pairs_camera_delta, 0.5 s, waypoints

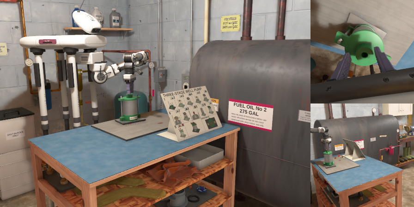R -166 -78 1894, 2 98 22, -27 21 -94, 53. Base. Camera 542, -1 -98 -21

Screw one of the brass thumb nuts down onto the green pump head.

position x=+100 y=-9 z=+11 rotation rx=-0.5 ry=-18.8 rz=-4.6
